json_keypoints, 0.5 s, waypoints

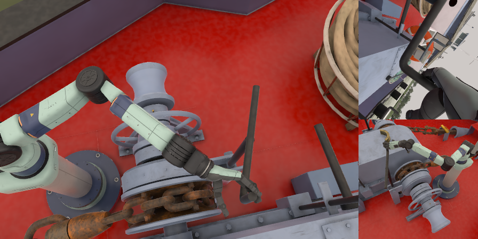R 738 -352 1035, 15 -96 -23, 97 19 -16, 85, tips 15 6 125, 18 111 121, 4 102 125, -13 102 122, -30 102 104. Camera 562 -376 1865, 7 36 -93, 98 -20 0
{"arm": {"points": [720.1, -236.3, 1062.7, 687.2, -361.7, 1043.7, 789.0, -341.7, 1026.4], "thumb": [15.4, 6.1, 124.7], "index": [18.0, 110.6, 121.4], "middle": [4.2, 101.9, 125.4], "ring": [-12.8, 102.2, 121.6], "little": [-30.3, 101.8, 103.8]}}

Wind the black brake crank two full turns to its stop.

{"arm": {"points": [627.9, -177.7, 1066.6, 608.1, -301.3, 1040.3, 691.6, -278.6, 1020.3], "thumb": [15.4, 8.4, 124.5], "index": [21.3, 96.3, 126.0], "middle": [4.2, 100.3, 125.4], "ring": [-12.8, 101.4, 121.7], "little": [-28.2, 100.7, 104.8]}}
